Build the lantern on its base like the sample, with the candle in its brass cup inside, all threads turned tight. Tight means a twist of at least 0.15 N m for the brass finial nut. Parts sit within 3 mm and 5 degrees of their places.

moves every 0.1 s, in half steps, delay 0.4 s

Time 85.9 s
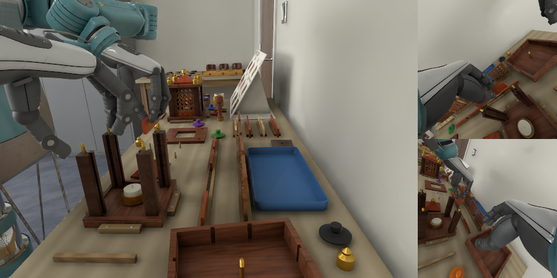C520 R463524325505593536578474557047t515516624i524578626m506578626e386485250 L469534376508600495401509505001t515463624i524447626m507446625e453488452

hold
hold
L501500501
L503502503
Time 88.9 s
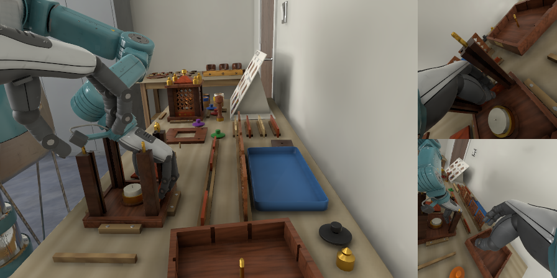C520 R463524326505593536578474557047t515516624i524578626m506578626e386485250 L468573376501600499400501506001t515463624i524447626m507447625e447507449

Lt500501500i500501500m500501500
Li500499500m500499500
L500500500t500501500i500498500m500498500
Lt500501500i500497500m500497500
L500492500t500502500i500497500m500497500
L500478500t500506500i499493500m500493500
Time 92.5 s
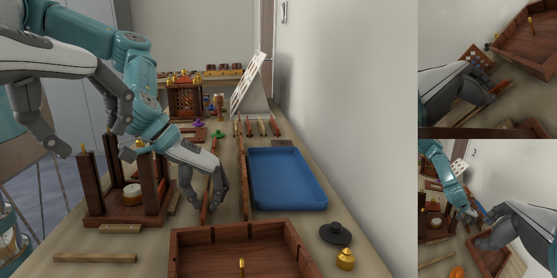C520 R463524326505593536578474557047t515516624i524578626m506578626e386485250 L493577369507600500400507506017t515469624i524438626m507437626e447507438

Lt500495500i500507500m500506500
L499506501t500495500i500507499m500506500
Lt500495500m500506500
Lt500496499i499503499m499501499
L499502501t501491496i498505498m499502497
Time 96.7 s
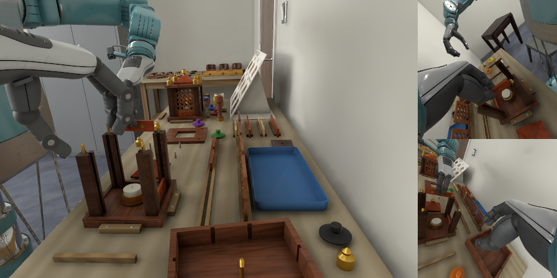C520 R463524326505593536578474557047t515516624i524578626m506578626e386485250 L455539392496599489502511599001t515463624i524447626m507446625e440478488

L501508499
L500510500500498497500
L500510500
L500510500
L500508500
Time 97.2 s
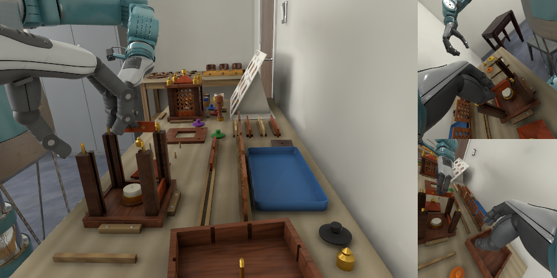C520 R463524326505593536578474557047t515516624i524578626m506578626e386485250 L455540392499599490500510600001t515463624i524447626m507446625e440478488

Le503494497
hold
hold
hold
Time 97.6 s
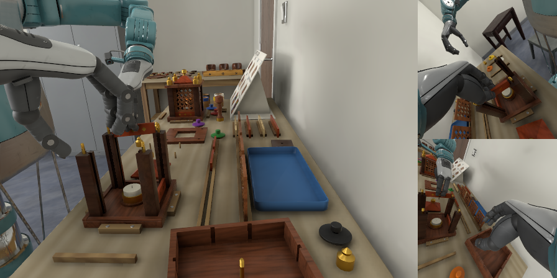C520 R463524326505593536578474557047t515516624i524578626m506578626e386485250 L455542392500600490499510600001t515463624i524447626m507446625e440478488

L503494500
L503488500
L500488500
L499494499
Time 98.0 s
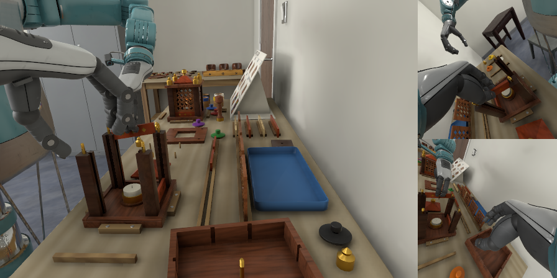C520 R463524326505593536578474557047t515516624i524578626m506578626e386485250 L455542392500600490499510600001t515463624i524447626m507446625e440478488

hold
L500500500
hold
hold
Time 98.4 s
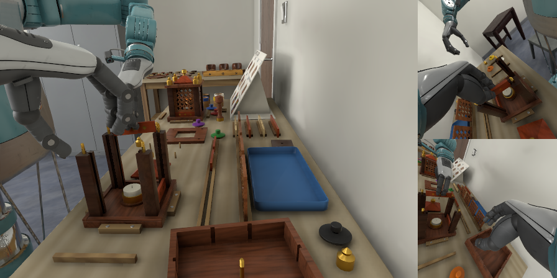C520 R463524325505593536578474557047t515516624i524578626m506578626e386485250 L455541392500600490499510600001t515463624i524447626m507446625e440477488

L500500500500500506500
L501502501503500514500
L501502501504500516500
L503500500501500510500
hold
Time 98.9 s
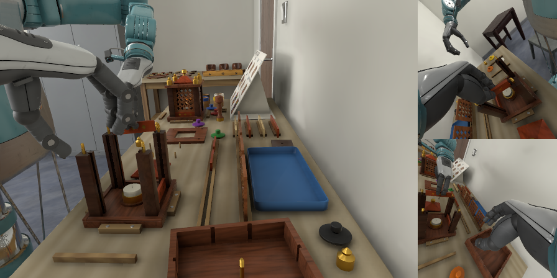C520 R463524326505593536578474557047t515516624i524578626m506578626e386485250 L455540392500600490499510600001t515463624i524447626m507446625e440477488

hold
L501502499t503486495i498507498m499506497
L500502497
hold
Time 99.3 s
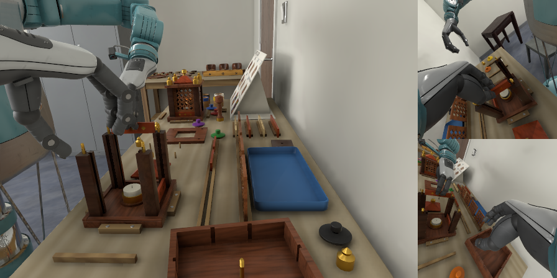C520 R463524325505593536578474557047t515516624i524578626m506578626e386485250 L455541393491599492498508600001t515463624i524447626m507446625e441478487

L497500500
L499502501
L500502503
hold
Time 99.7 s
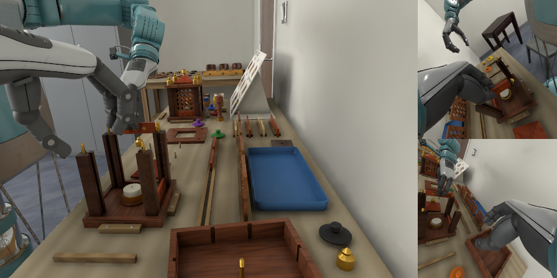C520 R463524326505593536578474557047t515516624i524578626m506578626e386485250 L455541392491599491498508600001t515463624i524447626m507446625e441478487

L501500501
L501502499
L500502497
L500502497
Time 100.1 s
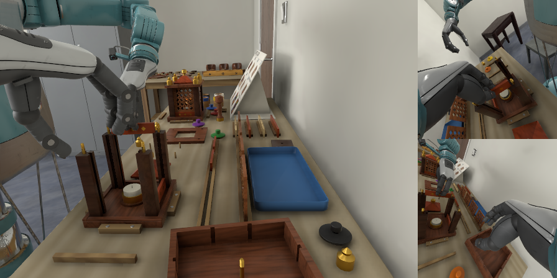C520 R463524326505593536578474557047t515516624i524578626m506578626e386485250 L455541392491599491498508600001t515463624i524447626m507446625e441478487

L500506500
L499506501
L499504501
hold
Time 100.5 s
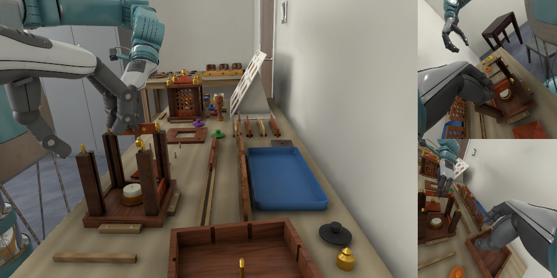C520 R463524326505593536578474557047t515516624i524578626m506578626e386485250 L455541392491599491498508600001t515463624i524447626m507446625e441478487

hold
hold
L500514500504502496500
L500530500507506493500
L499542499509508489500
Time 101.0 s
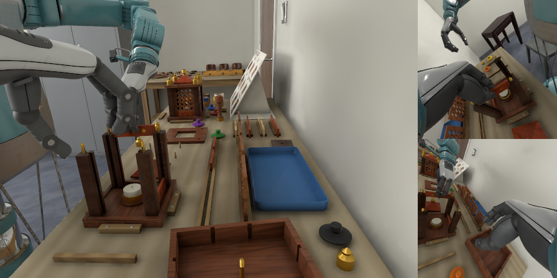C520 R463524326505593536578474557047t515516624i524578626m506578626e386485250 L455542392491599491498508600001t515463624i524447626m507446625e441479487

L500552497510508487500e513508479
L499562499510506490500t501486495e513514476
L499572499506504494500e510526479
L500578500e506536483
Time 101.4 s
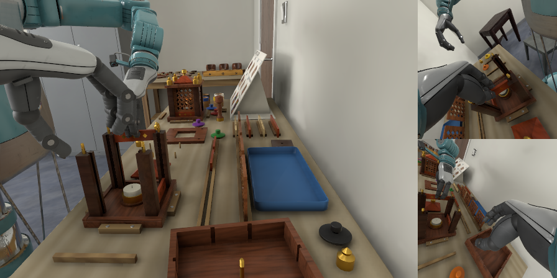C520 R463524325505593536578474557047t515516624i524578626m506578626e386485250 L455546393494600495501505600001t515463624i524447626m507446625e441479486

L501576499
L503566500
L500554500
L500534500
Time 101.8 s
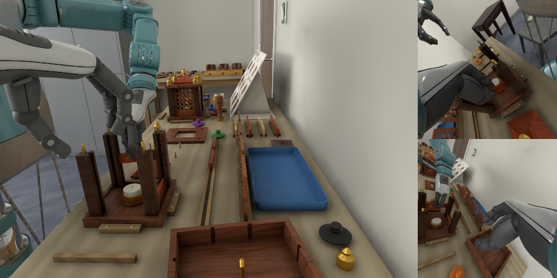C520 R463525325505593536578474557047t515516624i524578626m506578626e386485250 L455560392500600500505500600001t516463624i525447626m507446625e444483481

L500518500
hold
hold
hold
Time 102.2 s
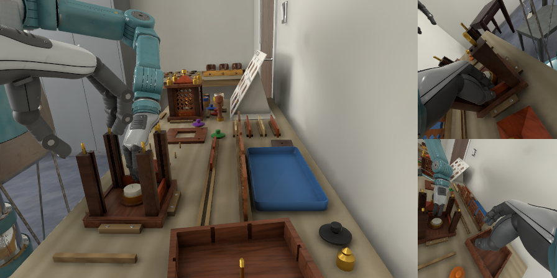C520 R463524326505593536578474557047t515516624i524578626m506578626e386485250 L455573392500600500505500600001t515463624i524447626m507446625e444491478

L500500500t501493498i499504499m500503499
Lt501500500i500501500m500501500
L500498500t500501500i500499500m500499500
Lt500502500i500496501m500498500
L500498500t500502500i500497500m500497500
L500494500t500502499i500495500
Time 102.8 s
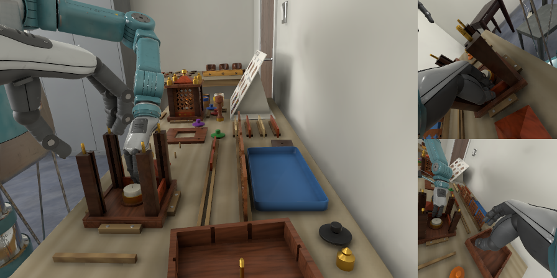C520 R463524325505593536578474557047t515516624i524578626m506578626e386485250 L455574392500600500505500600001t515463624i525447626m507446625e444492478

L500478500t500505500i499492500m500494500
L500458500i500491500
L501428501500498500500t500502500i500494498e501454513
L506402503500496500500i500497498
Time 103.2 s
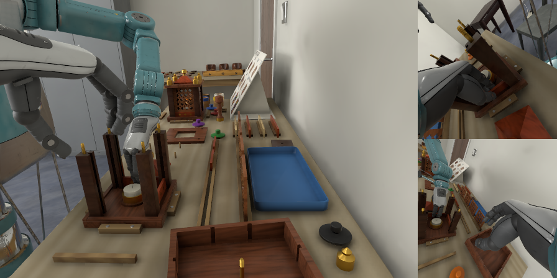C520 R463524325505593536578474557047t515516624i524578626m506578626e386485250 L455573392500600500505500600006t515465624i524445627m507444626e444492478

L508388506500492500500t500499500
L514388511500486500500
L522398520499474499500
L532414527497464500500e474450536
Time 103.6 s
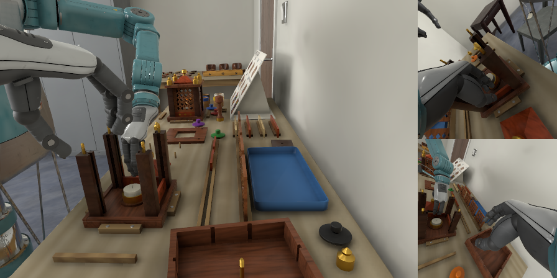C520 R463524326505593536578474557047t515516624i524578626m506578626e386485250 L455565392500600500505500600016t515470624i524439626m507438626e444487480

L542450534497454500500
L550488540496446499500
L556528546497438497500
L562552552497432497500
